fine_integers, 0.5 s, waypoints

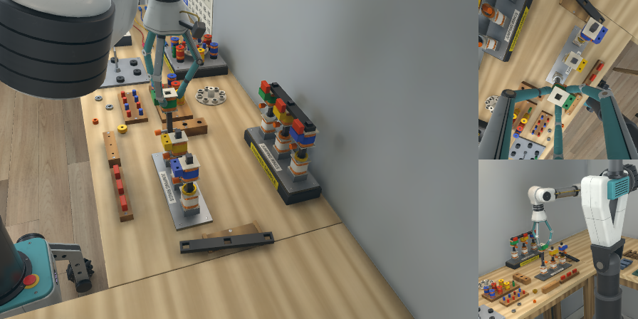R 499 -151 196, -3 2 -100, -99 11 3, 36, tips 0 -22 199, 22 13 199, -21 12 200. Base. Camera 285 -829 630, 39 65 -65, 89 -45 8
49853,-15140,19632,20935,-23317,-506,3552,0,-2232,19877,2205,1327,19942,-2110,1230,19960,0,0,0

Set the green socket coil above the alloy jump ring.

49808,-15176,18672,20928,-23324,-537,2109,0,-1994,19846,1320,1075,19734,-1202,995,19747,16,33,2
